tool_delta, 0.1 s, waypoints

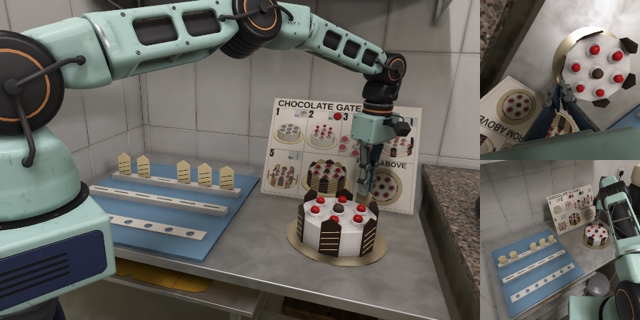R 309 343 792, -1 100 1, -82 0 -58, 3. Base. Camera 1251, 1 33 94, 100 -2 0

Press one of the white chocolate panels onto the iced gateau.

R500501508500500500497 B501500500
